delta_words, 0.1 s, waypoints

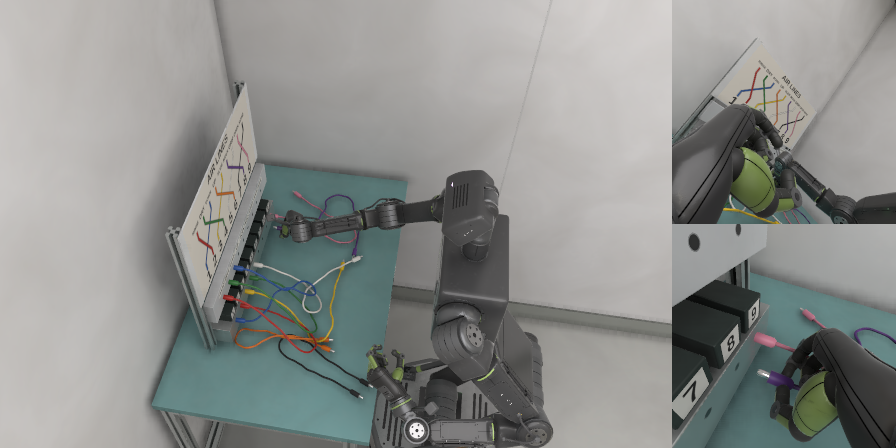R -213 1708 1397, -44 89 15, 18 -7 98, 2, tips 18 34 106, 18 58 108, 7 45 61, -10 43 55, -22 42 50. L 110 1497 826, 10 -9 99, 87 49 -4, 17, tips 17 -25 106, 17 -69 108, 6 -44 75, -10 -40 66, -21 -39 59. Base. Camera 1746, -1 77 64, 100 2 0

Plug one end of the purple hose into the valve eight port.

R left 10 up 2 tipnear 1 tipright 4 close 1t502511494i503488492m500500500r500501500l500500500 L right 1 away 1 tipaway 0 open 1t500500500i500500500m500500500l500500499 B500500500
